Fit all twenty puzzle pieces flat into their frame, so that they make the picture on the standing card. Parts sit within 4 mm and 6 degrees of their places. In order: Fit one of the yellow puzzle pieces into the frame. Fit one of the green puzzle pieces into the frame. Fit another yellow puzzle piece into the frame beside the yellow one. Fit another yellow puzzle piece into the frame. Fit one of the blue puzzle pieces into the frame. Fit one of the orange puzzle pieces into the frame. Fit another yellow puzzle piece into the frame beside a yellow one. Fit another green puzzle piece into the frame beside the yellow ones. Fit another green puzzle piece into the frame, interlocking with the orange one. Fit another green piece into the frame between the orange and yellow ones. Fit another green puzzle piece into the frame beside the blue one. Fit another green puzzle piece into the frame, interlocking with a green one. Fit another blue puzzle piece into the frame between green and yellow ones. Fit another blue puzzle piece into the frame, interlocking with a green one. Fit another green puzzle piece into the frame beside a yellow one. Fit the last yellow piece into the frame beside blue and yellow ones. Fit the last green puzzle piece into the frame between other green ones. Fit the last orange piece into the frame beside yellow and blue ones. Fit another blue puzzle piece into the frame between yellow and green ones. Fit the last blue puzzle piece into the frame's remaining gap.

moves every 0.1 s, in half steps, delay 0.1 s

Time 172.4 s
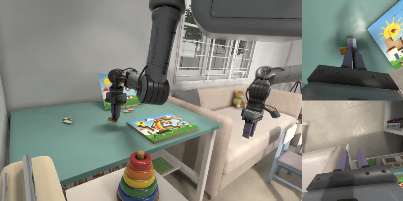C516 R621583432500600500419500441028e685493403 L463583460500600500596500471011e504527390

L595498543500536500500
L595498541500536498500
L597500541500538498500
L597500543500538498500
L597498543500536500500
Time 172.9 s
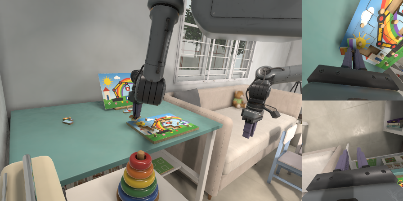C516 R621583432500600500419500441028e685493403 L490583472500600500580500439011e501527391

L595498543500536500500
L595500543500536498500
L595500543500536498500
L591502540500536498500
L576510534500530498500
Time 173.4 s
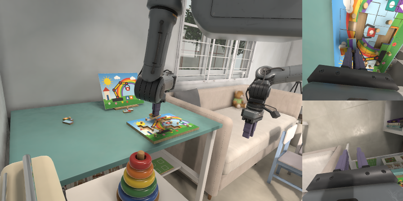C516 R621583432500600500419500441028e685493403 L516583484500600500554500416011e502528401

L560520526500522498500
L536524514502514500500
L515522506
L502514500
L500508500
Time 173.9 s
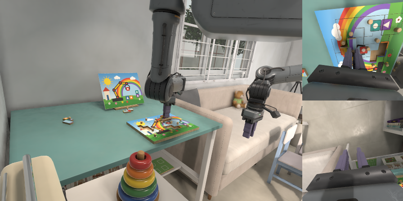C516 R621583432500600500419500441028e685493403 L530588490500600500538500407011e511528407

hold
hold
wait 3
L498502500
L496508499
L496512499
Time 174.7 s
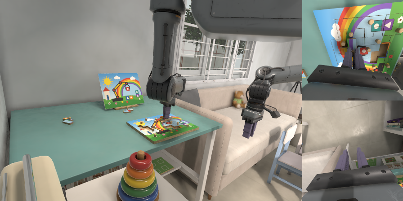C516 R621583432500600500419500441028e685493403 L529589490500600500538500407011e512528407

L500514498
L500512500500502500500
L500508500
L500504502500500500500
hold
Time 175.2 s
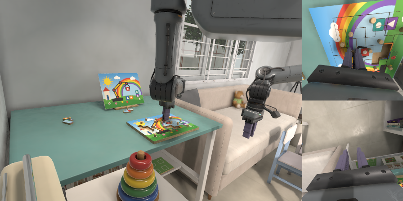C516 R621583432500600500419500441028e685493403 L529593489500600500537500407011e515528406

hold
hold
L500500498500500500517
hold
L500500500
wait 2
